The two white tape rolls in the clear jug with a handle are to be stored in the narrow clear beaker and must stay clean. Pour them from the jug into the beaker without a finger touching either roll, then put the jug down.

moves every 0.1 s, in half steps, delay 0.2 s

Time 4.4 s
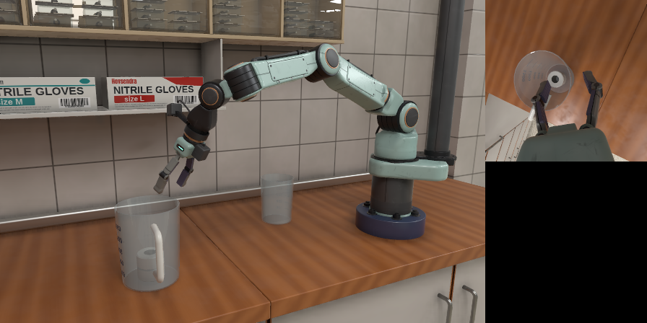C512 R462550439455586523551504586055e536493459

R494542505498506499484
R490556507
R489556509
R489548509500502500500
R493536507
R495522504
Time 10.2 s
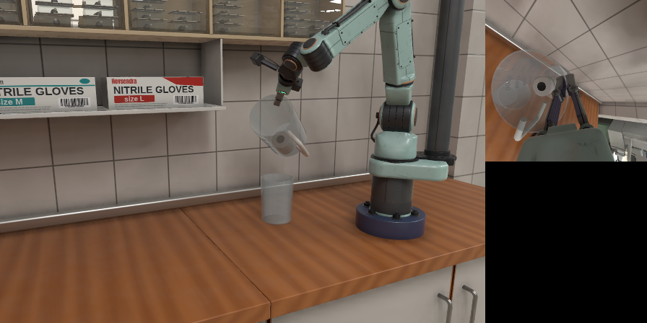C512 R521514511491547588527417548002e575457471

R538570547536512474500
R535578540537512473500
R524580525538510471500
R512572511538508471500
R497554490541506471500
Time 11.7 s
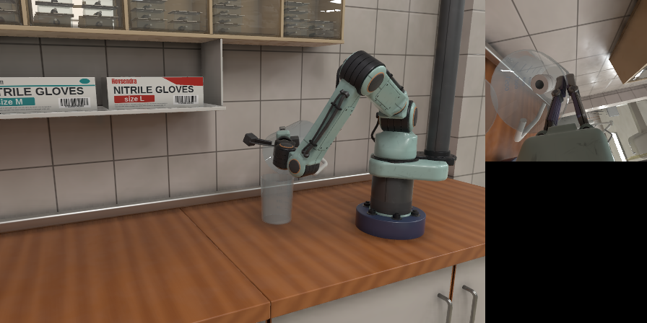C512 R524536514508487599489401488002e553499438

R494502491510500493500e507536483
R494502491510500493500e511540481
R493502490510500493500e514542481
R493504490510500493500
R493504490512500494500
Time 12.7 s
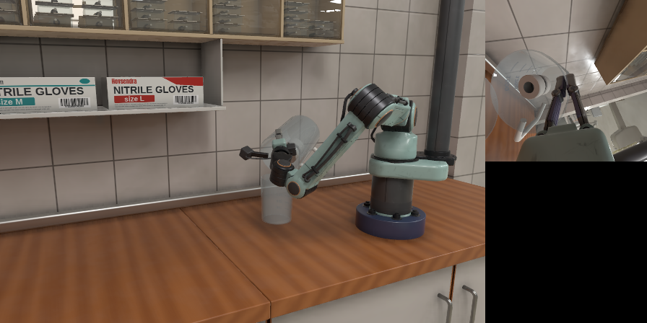C512 R521538510506472596480406474002e555513433

R493504490511500491500e511540491
Re510530493
R498502496
hold
hold
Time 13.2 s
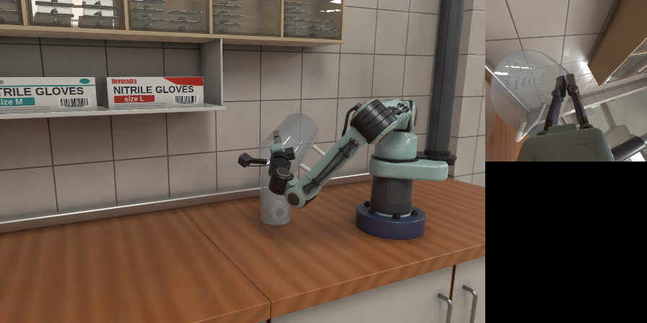C512 R520538508504465594475409467002e556520431

hold
R501476498
R501452496498500503500
R500434490486500509500
R498430486475500517500
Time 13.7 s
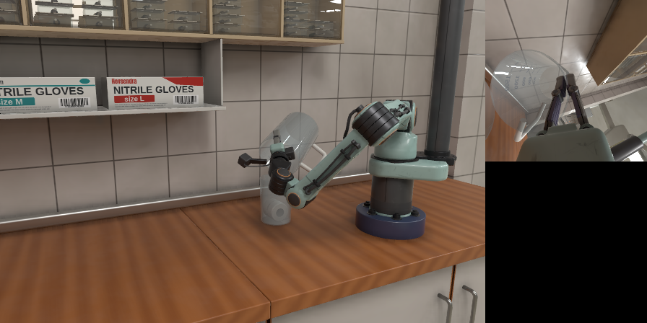C512 R520537508504465593474409467002e557521431

R494440478466500523500
R487450471461500526500
R477460461457500528500
R468466452457498528500
R461472445457498528500
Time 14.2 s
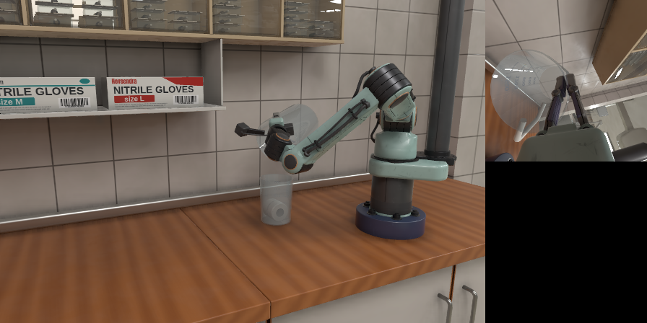C512 R518525504507484598487402485002e561504431

R453476439457498528500
R450478436457498528500
R447482434457498528500
R447486434457498528500
R445490436457498528500
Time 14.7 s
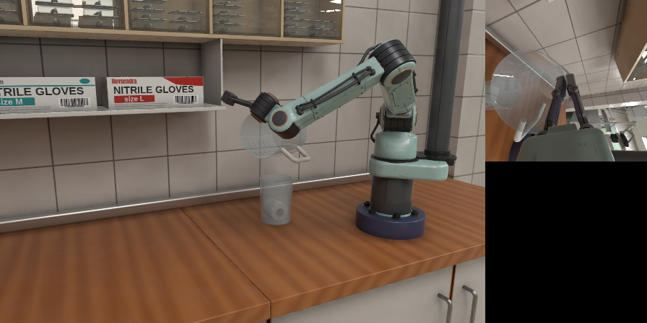C512 R510520492507516599507401515002e564493434

R446494438457498528500
R445498440456498530500
R445504440456498530500
R445508440457500528500
R446514441457500528500
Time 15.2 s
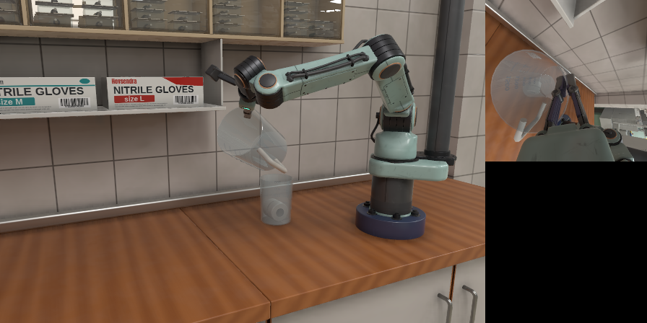C512 R499519480499545589525414543002e560491438

R445520443456498527500
R445526443454498529500
R445530443454498529500
R445534443456498530500
R445538443456498530500
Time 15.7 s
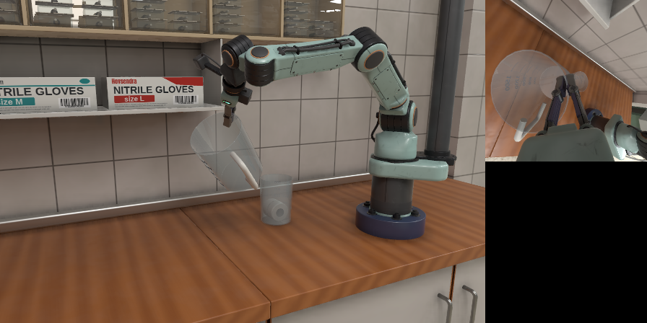C512 R487523467486570570541439568002e553486446

R443542442454498529500
R442548441454498529500
R437556434454498529500
R433568429454498529500
R428582423457498528500
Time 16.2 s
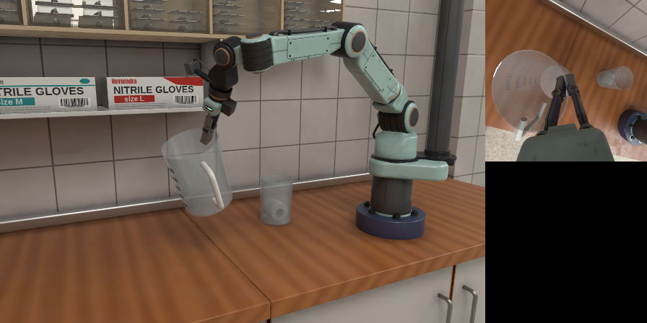C512 R477531458472582550549468581002e548482455

R428596423460498525500
R436604431469498519500
R448606445478498514500
R466598465487498508500
R481582479
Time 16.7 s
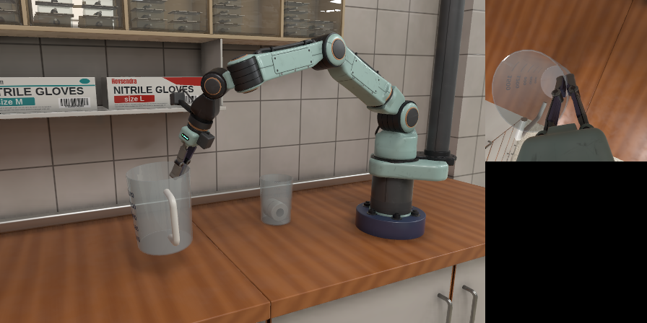C512 R463548444458586527551498586002e539487460

R491562491
R498544496
R498526499
R500514500
hold
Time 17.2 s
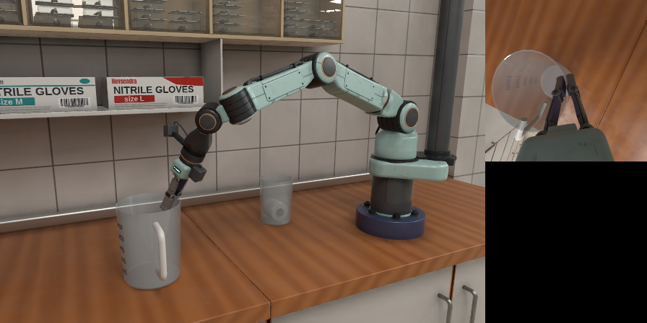C512 R460562441455586524551503586002e535496459

hold
hold
R501504498500500500535
hold
hold
hold
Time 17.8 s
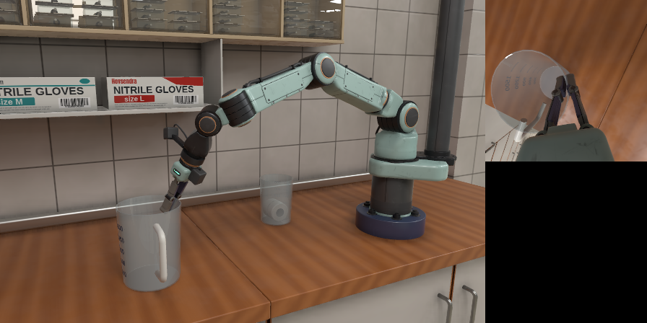C512 R460562441456587523551503586006e534497459

hold
hold
R503492500500500500540
R505476496500500500540
R513452492500500500540
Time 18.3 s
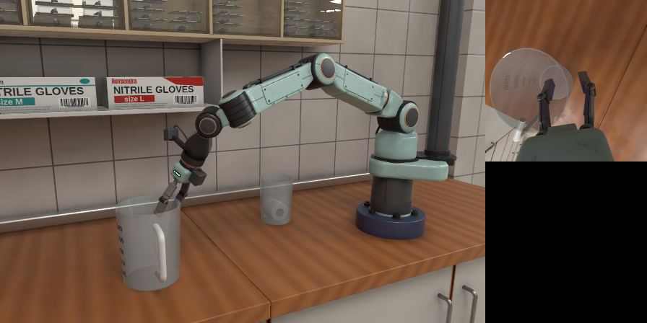C512 R460563440455586523551503586043e534497459

R519424487500500500527
R527404483
R531392481
R530398482
R525414486
